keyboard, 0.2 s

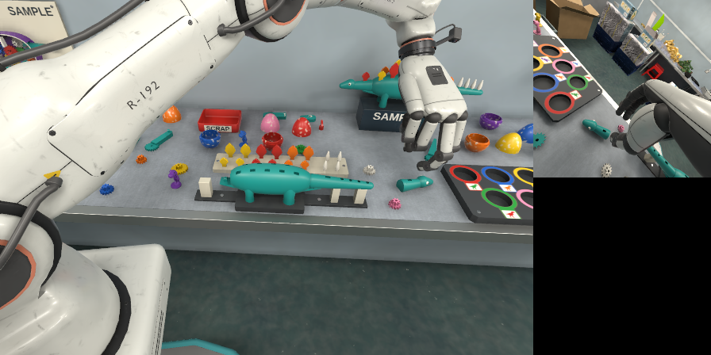R 329 385 536, -2 100 -2, 25 -1 -97, 42, tips 21 35 177, 33 98 178, 9 98 178, -14 57 94, -30 55 84. Base. Camera 491, 0 65 76, 100 -1 0

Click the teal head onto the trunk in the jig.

> d5 f28 w1
